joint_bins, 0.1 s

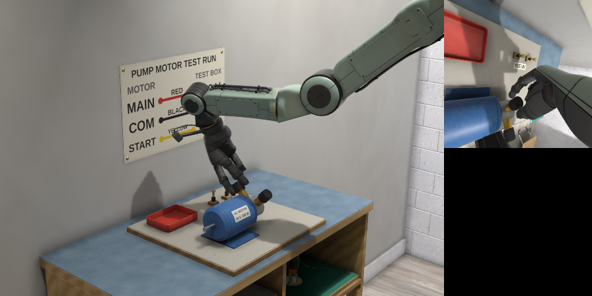R joints -3 42 47 -18 -109 46, 617 -10 121, -68 18 -71, 36 -76 -54, 3, tips 0 40 149, 39 72 150, 8 53 91, -13 48 82. Torso joints 789. Base. Camera -63 1484 751, 42 -86 -30, -90 -44 0

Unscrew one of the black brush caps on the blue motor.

128 128 128 128 128 128 31 133 125 128 123 131 128 128 128 128 128 128 128 128 128 128 128
